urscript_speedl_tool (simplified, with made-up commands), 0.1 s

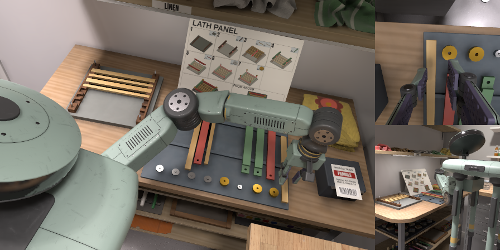R 371 778 452, -1 100 0, -99 -1 16, 29. Base. Camera 1682, 6 77 63, 100 -8 0

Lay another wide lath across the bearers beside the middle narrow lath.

speedl(in_tool([0.010, -0.034, 0.027, 0.03, -0.06, 0.12]), a=5)
rq_move(193)
set_base([0.000, 0.000, 0.00])
